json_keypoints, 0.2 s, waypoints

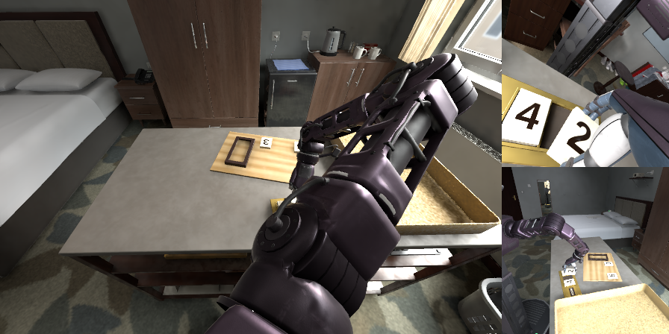R 114 -464 884, 4 -4 -100, -19 98 -5, 64, tips 13 1 105, 20 78 106, 5 78 105, -9 35 48, -18 35 43. Base. Head -61 46. Camera 88 -75 1380, 33 -61 -72, -88 -48 0
{"arm": {"points": [109.7, -458.5, 1003.7, 122.1, -504.9, 886.0, 106.3, -422.4, 881.9], "thumb": [13.1, 1.5, 105.0], "index": [19.7, 78.0, 105.9], "middle": [5.3, 78.3, 105.1], "ring": [-8.7, 35.1, 47.5], "little": [-18.1, 34.8, 43.1]}, "base": [0.0, 0.0, 0.000], "head": [-1.073, 0.797]}

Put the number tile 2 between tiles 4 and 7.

{"arm": {"points": [94.1, -460.0, 997.7, 114.9, -481.7, 876.5, 81.6, -421.3, 879.7], "thumb": [14.8, 31.8, 102.0], "index": [18.7, 61.6, 105.8], "middle": [5.1, 62.5, 103.2], "ring": [-8.8, 35.2, 47.3], "little": [-17.6, 34.0, 43.6]}, "base": [0.0, -0.1, 0.001]}
